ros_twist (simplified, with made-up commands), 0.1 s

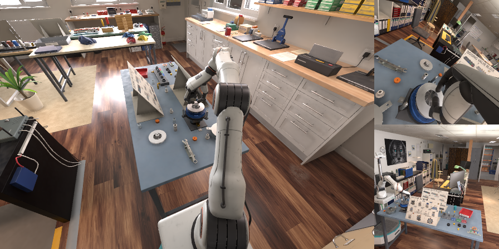R 665 -193 156, -1 0 -100, 18 98 -1, 5, tips 24 48 155, 26 85 156, 9 62 100, -14 58 91, -31 56 81. Base. Head -22 45. Camera 18 124 689, 66 -27 -71, -37 -93 0

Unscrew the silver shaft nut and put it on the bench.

twist: {linear: {x: -0.001, y: -0.008, z: 0.003}, angular: {x: -0.01, y: 0.00, z: -1.46}}
gripper: {position: 0.004}
thumb: {thumb_x: 0.000, thumb_y: 0.000, thumb_z: 0.000}
index: {index_x: 0.000, index_y: 0.000, index_z: 0.000}
middle: {middle_x: 0.000, middle_y: 0.000, middle_z: 0.000}
ring: {ring_x: 0.000, ring_y: 0.000, ring_z: 0.000}
little: {little_x: -0.002, little_y: 0.000, little_z: 0.012}
cmd_vel: {linear: {x: 0.000, y: 0.000}, angular: {z: 0.00}}
head: {pan: 0.00, tilt: 0.00}
